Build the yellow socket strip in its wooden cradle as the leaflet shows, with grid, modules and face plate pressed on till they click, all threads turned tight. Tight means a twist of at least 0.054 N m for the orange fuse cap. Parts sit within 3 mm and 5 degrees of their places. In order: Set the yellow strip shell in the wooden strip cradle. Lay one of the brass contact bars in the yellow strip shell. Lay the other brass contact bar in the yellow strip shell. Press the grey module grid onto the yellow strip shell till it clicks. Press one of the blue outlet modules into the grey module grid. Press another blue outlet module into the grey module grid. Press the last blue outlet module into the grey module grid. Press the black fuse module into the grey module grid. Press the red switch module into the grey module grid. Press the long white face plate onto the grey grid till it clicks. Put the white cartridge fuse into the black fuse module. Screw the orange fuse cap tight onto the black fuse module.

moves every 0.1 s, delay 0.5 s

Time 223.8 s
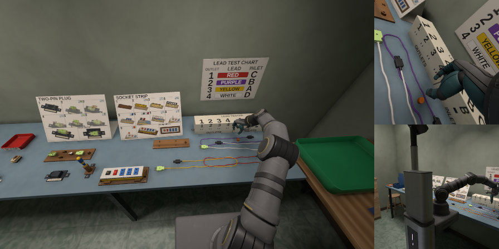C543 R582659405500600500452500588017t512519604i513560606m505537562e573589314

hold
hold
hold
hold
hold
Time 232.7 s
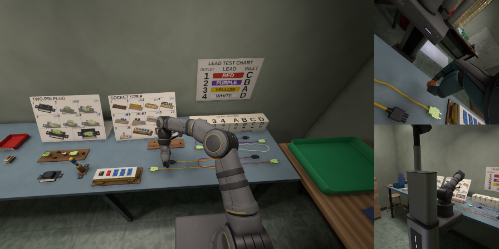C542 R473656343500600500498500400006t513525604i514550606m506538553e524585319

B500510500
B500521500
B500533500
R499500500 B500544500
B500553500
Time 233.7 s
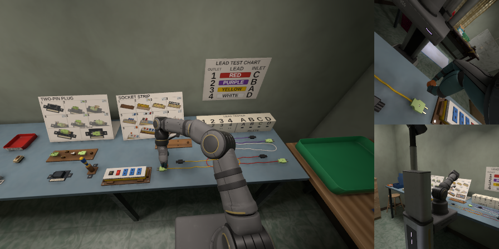C543 R464663345500600500500500400006t513525604i514550606m506538553e515592321

B500566500
B500562500
B499555500
B499546500
B500536500
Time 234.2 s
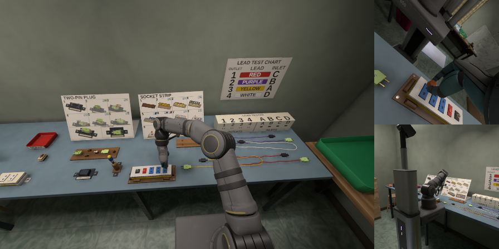C542 R466655345500600500500500400006t513525604i514550606m506538553e517584321

B501525500
B500514500
hold
hold
hold
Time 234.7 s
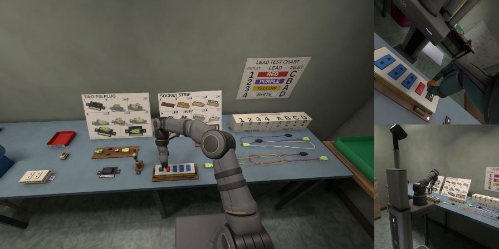C543 R470657345501600500500500400006t513525604i514550606m506538553e522586321

hold
hold
hold
hold
hold
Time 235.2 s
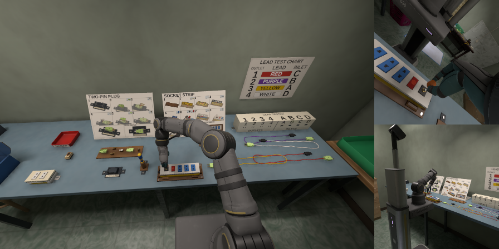C543 R473657345500600500501500400006t513525604i514550606m506538553e524586321

hold
hold
hold
R502499500
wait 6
R499501500
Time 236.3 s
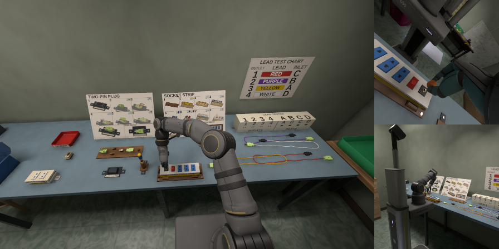C543 R473657345500600500501500400006t513525604i514550606m506538553e524586321

R498502501
R497503502
R497503502500499501500
R497502502500494501500
R499502501500488501500
R500501500500484500500
R501501500500482500500
R501501500500481500500
R501501500500481500500
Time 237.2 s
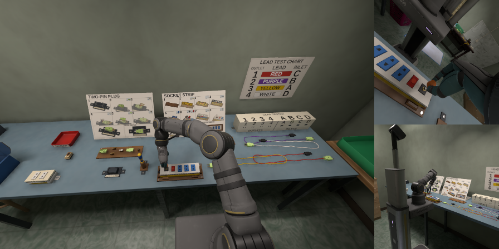C543 R472658345500600500501500400006t513525604i514550606m506538553e523588321

R501501500500481500500
R501501500500481499500
R500501500500481500500
R500501500500481500500
R500501500500481500500
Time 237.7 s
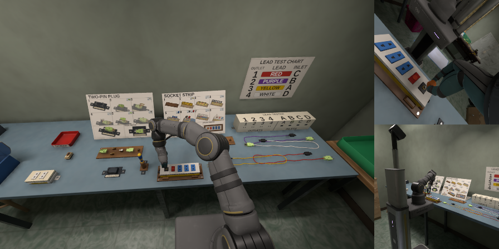C543 R471659345500600500524500403006t513525604i514550606m506538553e518590321

R501501500500481500500
R501502500500481500500
R501501500500481500500
R501501500501481500500
R501501500501481500500
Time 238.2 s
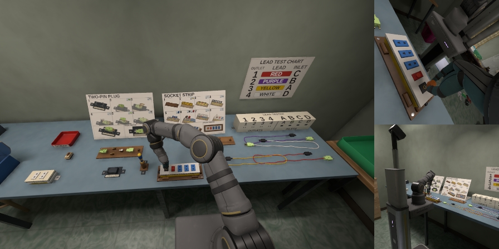C543 R471660345500600500549500413006t513525604i514550606m506538553e514591320

R501501500500480500500
R501501500500481500500e501503502
R501500500500487500500
hold
hold
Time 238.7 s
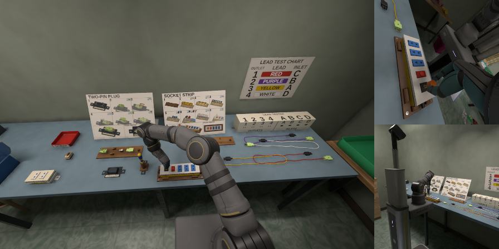C543 R471661345500600500573500431006t513525604i514550606m506538553e512591319

hold
hold
hold
hold
hold
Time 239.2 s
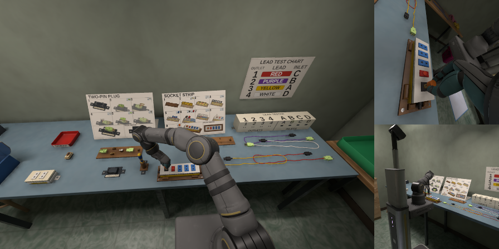C543 R471661345500600500583500444006t513525604i514550606m506538553e512591319

R501501500498500499500e500507503
R501502501497500499500e500512505
R501504501495500498500e499520507
R501506501494500497500e498524506
R502507501495500498500e498521506
R502508501e498514504
R502507500t502510498e499508503
R501507499
R500505499
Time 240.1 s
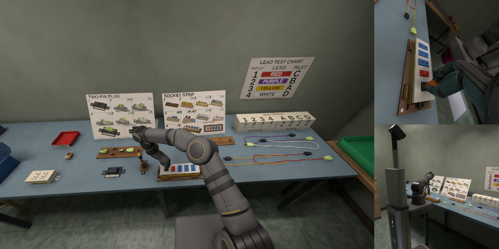C542 R473659348502600495583496444006t513525604i514550606m506538553e514594323

R500503500500500500500
hold
R501501500
hold
hold
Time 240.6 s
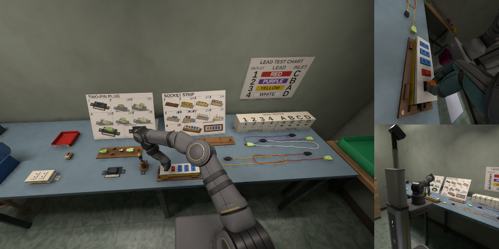C543 R472665345503600493583493445006t514525605i514550606m506538553e512601322

hold
R501501499504503502500
R501501499507507503500
R501500499507513503500
R501501500504518502500
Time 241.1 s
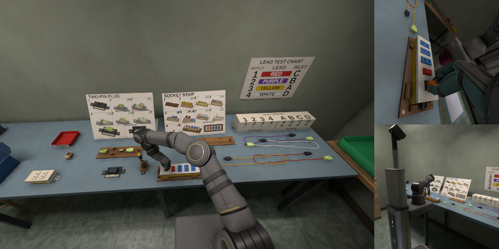C543 R472665345503600493583493445006t514526605i514550606m506538553e512601322

R501501500502526501500
R501501500501535500500
R500501500500546500500
R500501500500555500500
R500500501499561500500
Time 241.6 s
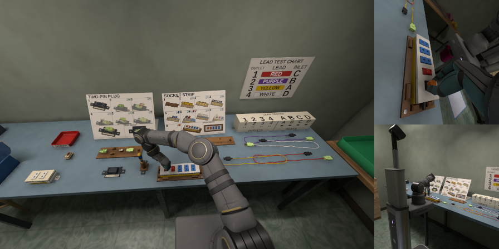C543 R471665345500600499576500435006t514526605i514550606m506538553e515598323

R500500501499563500500e544492506
R500500501499564501500
R500500501499564501500
R500500501500564501500
R500501501499564500500
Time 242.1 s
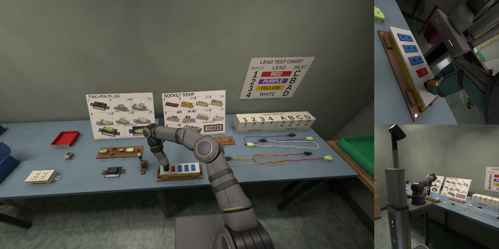C543 R471666345500600501532501405006t514525605i514550606m506538553e523598325

R500501501499564500500
R501500501499563501500
R501500501500563501500
R501500501500563501500t500510496i501492497
R501501501500563500500
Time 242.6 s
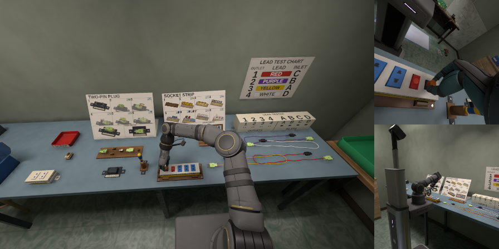C542 R472663348500600501446501416006t514525605i514550606m506538553e543587326

R502501501500562500500
R502501501500561500500
R502501501500559500500
R502500501501554501500t503510498
R501499502502549501500e438478457
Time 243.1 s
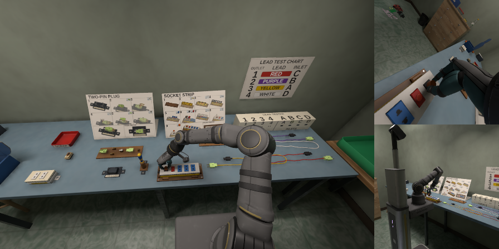C542 R472663349500600500401500490006t513525605i514549605m506538553e551571315

R501498502502546500500e444487459
R501498502501545500500
R501498502501545500500
R501499501500546500500
R501499500500551499500
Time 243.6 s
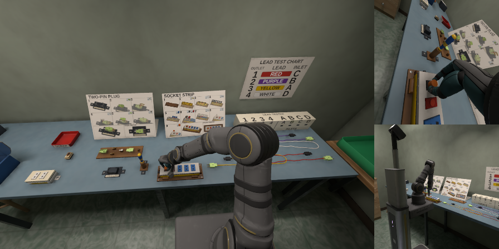C542 R473664349500600499425501566005t512526604i513551605m506538553e530556299

R502500498499556499500
R502501497499560500500
R502501497499562500500
R501501497499563500500
R501500498499563500500
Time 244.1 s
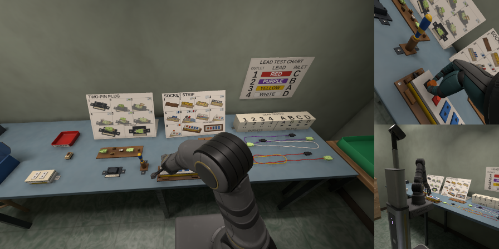C543 R472666347499600501480499598006t513525604i513550605m506538553e513558286

R501500498499563500500
R501500498499562500500
R500500498500562500500e486534528
R500500498500562500500e498535536
R500500498499562500500e509537543
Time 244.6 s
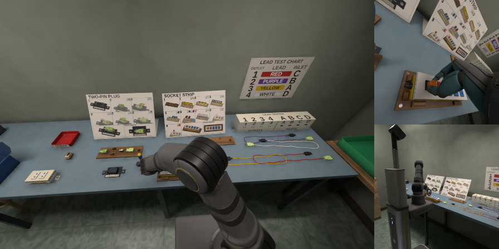C543 R472666347499600500568500574006t513526604i513550605m506538553e503566291

R501500499499561500500e518537545
R501500500499555500500e521534539
R501499500499548500500e522528532
R501499500500537500500e519521524
R501499500500528500500
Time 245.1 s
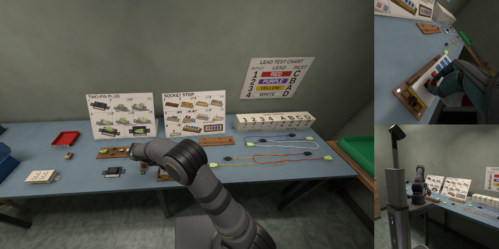C543 R472666346500600501600500503006t513526604i513550605m506538553e499579304

R501500500500517500500
hold
hold
hold
hold
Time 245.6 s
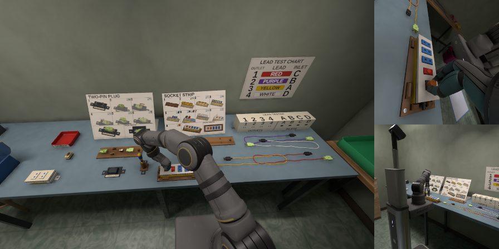C543 R471666345500600500578500437006t513526604i513550605m506538553e507590316

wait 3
Rt501505499i500496499
Rt499500500i500499500
Rt500499500i500501500
Rt500498500i500502500
Ri500502500
R501499500t501498500i500503500
Rt500494500i500507500m500499503
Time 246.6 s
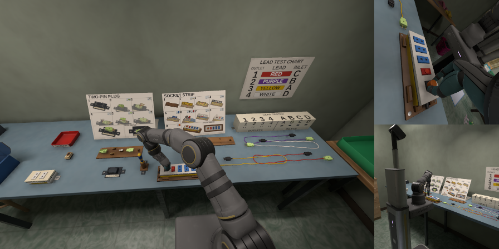C542 R473663348500600500570500429008t513524605i513551606m506538553e510588319

Rt500495500
Rt500498500m500498506
Rm500499506
Rt500501500m500500505
Rm500501504
R501500500500496500500
R501500500500490500500
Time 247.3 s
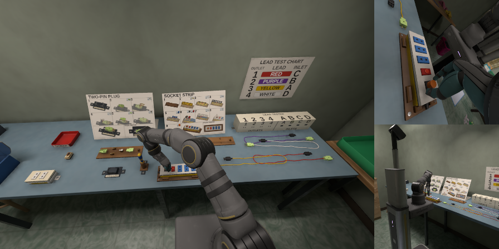C542 R473663348500600500570500429016t513518605i513558606m506537556e510588319

R501500500500480500500
R501499501500470500500
R502499501500459500500
R502499501500447500500
R502499501500437500500
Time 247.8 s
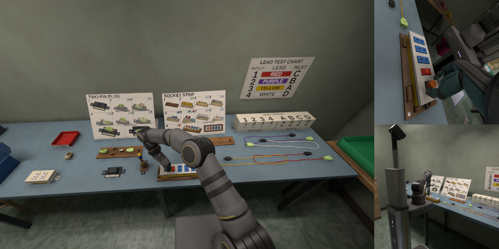C542 R473663348500600500573500432016t513519605i513559606m506537562e509588319

R501499501500432500500
R501499501500430500500
R501499502500430500500
R501499501500430500500
R501499501500430500500
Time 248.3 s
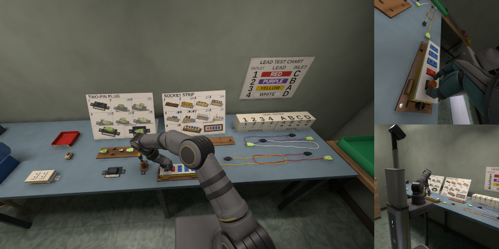C542 R474664348500600500599500485016t513519605i513559606m506537562e509581315

R500499500500430500500
R500499500500430500500
R500500500500430500500
R499500500500430500500
R499500500500430500500
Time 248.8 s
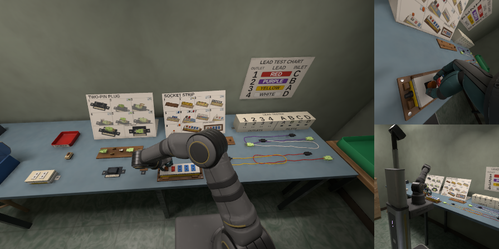C542 R474663349500600500567500575016t513519605i513559606m506537562e516567308

R499500499499430500500e531495499
R500500499499430500500
R501500499499430500500
R501499500499430501500
R501499500500430501500
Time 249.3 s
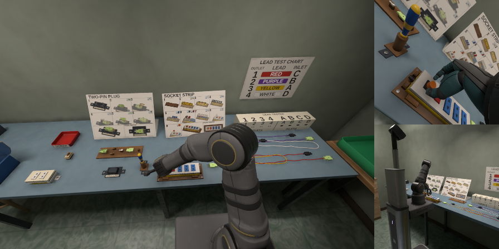C542 R473663350500600501464499593016t513519605i513559606m506537562e528557301

R501500501500430501500
R501500501500430501500
R502500500499435500500
R502500500499443499500
R502499499499455499500
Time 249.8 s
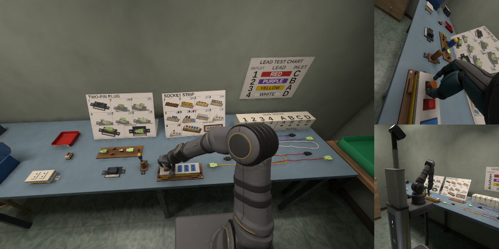C543 R470666346500600500404500529016t513519605i513559606m506537562e537563304

R502498499499466500500
R502497499500477500500
R502497499
hold
hold
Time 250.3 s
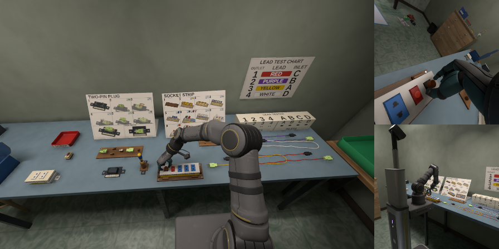C543 R471666346500600500417500445016t513519605i513559606m506537562e535575315

hold
Rt500504500i500496500
Rt500506500i500494500
hold
Rt500505500i500494500
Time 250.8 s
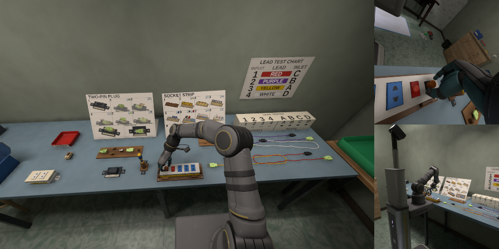C543 R471665346500600500430500429016t513519605i513559606m506537562e533578317

Rt499500500i500494500
Ri500494500
Rt500504499i500496499
Rt501510497i501493497m500500498
Rt501513496i501491496m500500497
Rt501512497
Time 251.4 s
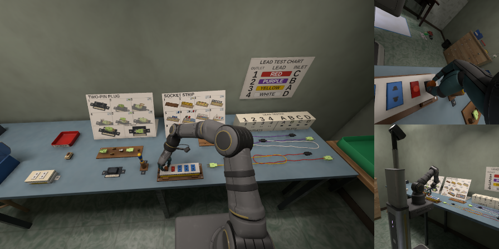C543 R471665346500600500429500429008t513524605i513552606m506537562e533578317

Ri502490497m500500497
Rm500500497
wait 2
Rm500500497
hold
R500499500500503500500
R500499500500510500500m500500498
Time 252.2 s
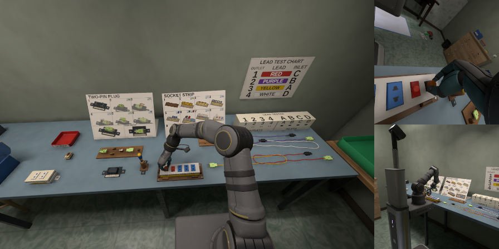C543 R471665346500600500429500429006t513525605i514551606m506537558e533578317

R500499500500519500500
R501499500500529500500
R500499501500539500500
R500499501500549500500
R500499501500555500500
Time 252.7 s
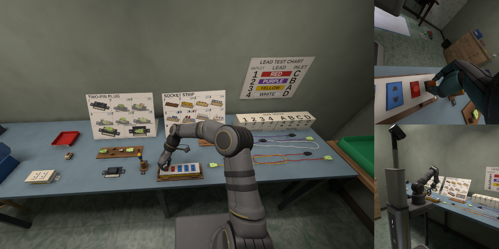C543 R471665346500600500425500433006t513525605i514550606m506537554e533577317

R501498501500558501500
R501499501500559501500
R502499501500560500500
R502499501500560500500
R502499501500560500500t503512497m500501499e477484476
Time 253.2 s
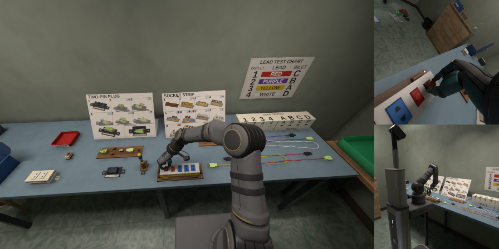C543 R471665346500600500402500480006t512525605i514550605m506537554e538569310

R502499501501559500500
R502499501501559500500e470493485
R501498501500559499500
R502499501500559499500
R502499500500559499500
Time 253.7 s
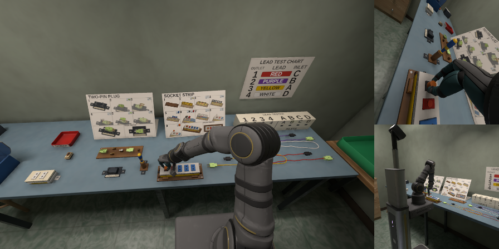C543 R471665346499600499426500567006t512525605i514550605m506538553e535560300

R501500499500559499500
R501499499500560500500
R501500499500560500500
R501500499500560500500t503511497
R501500499499559499500
